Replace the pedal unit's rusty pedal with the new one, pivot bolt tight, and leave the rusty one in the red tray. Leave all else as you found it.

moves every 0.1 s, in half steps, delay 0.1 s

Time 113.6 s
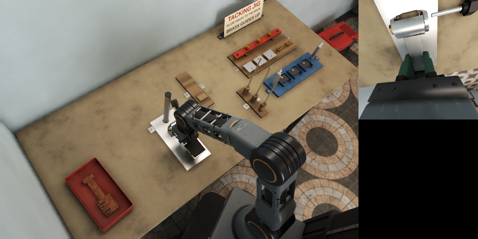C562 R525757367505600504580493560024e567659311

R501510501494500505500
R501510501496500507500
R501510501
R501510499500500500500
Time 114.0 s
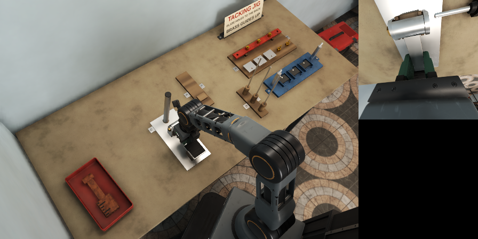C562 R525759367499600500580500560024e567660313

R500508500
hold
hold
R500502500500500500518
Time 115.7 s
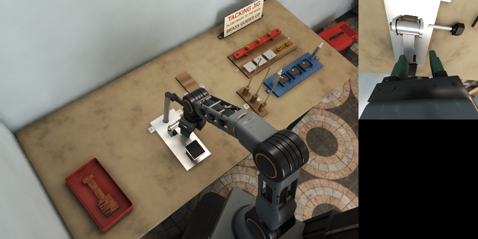C562 R528752375499600500554501584048e569659313

R524506552501428501500
R524506552501430501500
R523508550503430500500
R523510550501430499500
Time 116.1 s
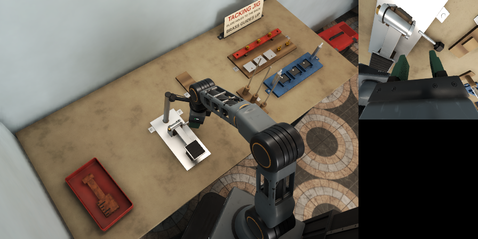C562 R533753385499600499506501600048e569662319

R523512550500430500500
R523520550500430500500
R521528546501436501500
R516540534503450500500
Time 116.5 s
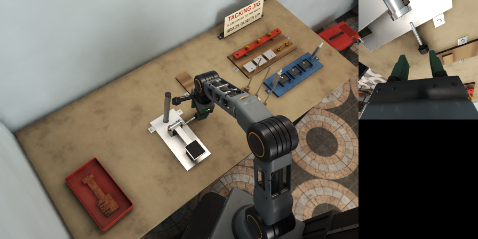C562 R538757396499600499457501590048e568665327

R511544523503466500500
R505530511
R501510504500496500500
hold
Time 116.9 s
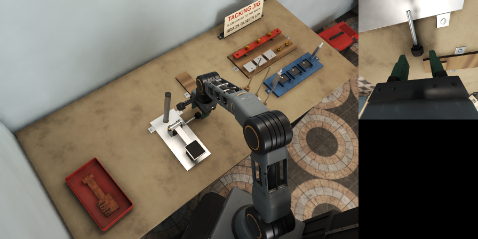C562 R540764400499600500440500580048e568669333

R499500499
R499504499500500500493
R500518497
R500534497
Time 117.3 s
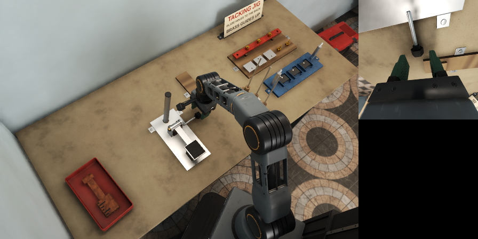C562 R540764400499600500440500580048e567669333

R499536499
R499528499
R499520499
R500512500
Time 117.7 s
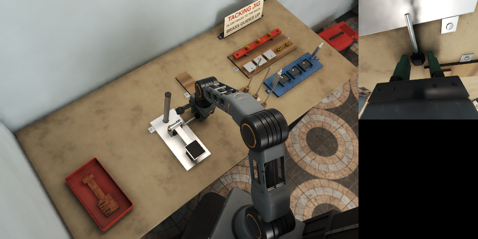C562 R540771399499600499440500580041e566671335

R500506500500498500500
hold
hold
R500500500500500500460
hold
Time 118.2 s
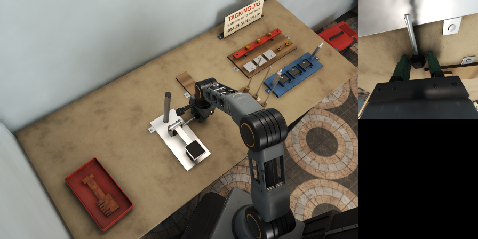C562 R540772399499600499439500579041e566672336

hold
hold
hold
hold
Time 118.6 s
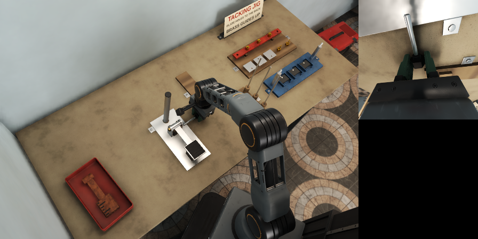C562 R540772399499600499439500579028e566672336

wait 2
R499486499499500501500
R499470499496502504500
R496456496496502507500
R493454496496500507500
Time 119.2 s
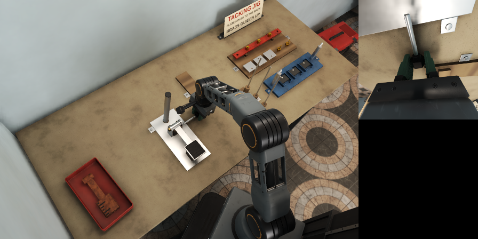C562 R540768399497600498440500580028e567671335

R490464493
R489476491499500501500
R492490491
hold
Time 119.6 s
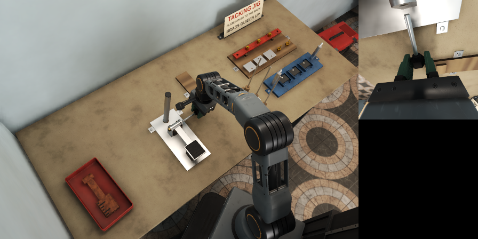C562 R538762397495600496440500580028e568669332

hold
hold
R500500500499500501500
R497500500
R494500497499500501500
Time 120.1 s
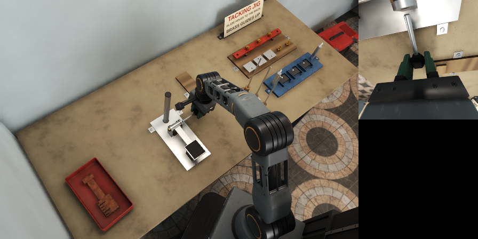C562 R538762397494600496440500580028e568668332

R492500494
R490498493
R490498493
R490500493
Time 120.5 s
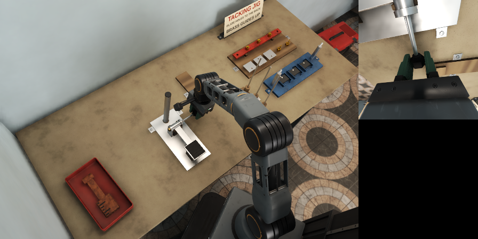C562 R536762396494600495440500580028e567668331

R490500493
R490500493
R490498493
R490500493
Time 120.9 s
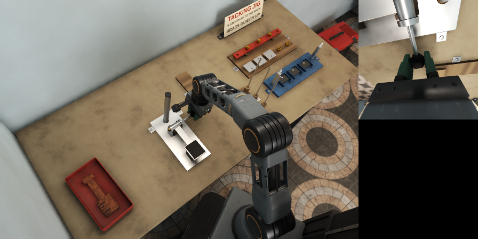C562 R534762394494600495440500580028e567668331

R490500493
R492500491
R492500491
R490500493
